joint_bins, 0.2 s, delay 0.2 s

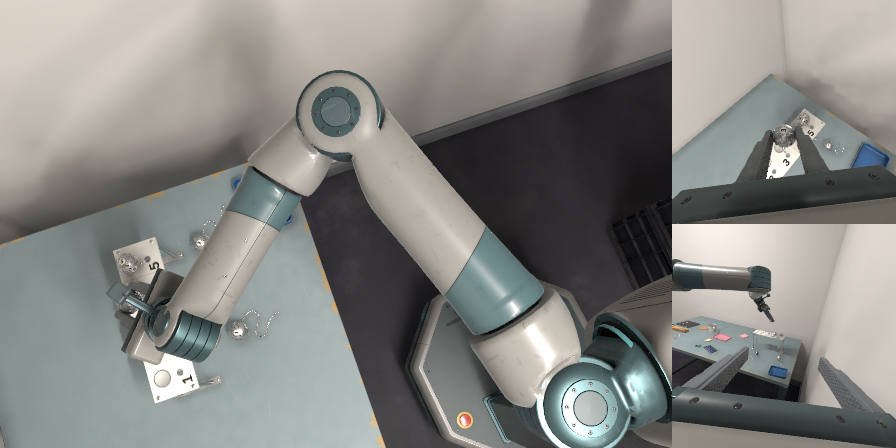R joints 61 21 -29 76 -68 85 -53, 686 -31 524, -14 95 -27, 99 14 -1, 128. L joints 96 9 104 114 -50 -70 -91, 458 737 333, 43 42 -80, 70 -72 0, 41. Torso joints 884. Camera 232 466 1349, 20 -9 -98, -42 -91 0

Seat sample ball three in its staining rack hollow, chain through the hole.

128 128 128 128 128 128 128 255 125 129 131 127 132 129 127 67 128
